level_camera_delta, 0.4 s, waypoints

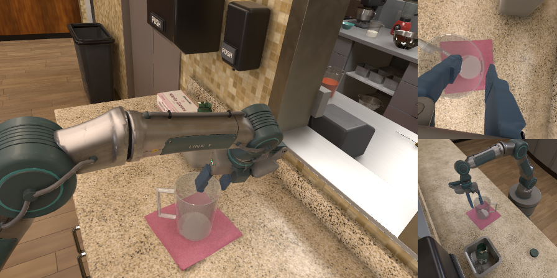R 81 520 548, -17 92 35, 96 6 29, 50. Camera 668, 5 57 82, 100 -9 0

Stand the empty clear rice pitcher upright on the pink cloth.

R500410490500500499500
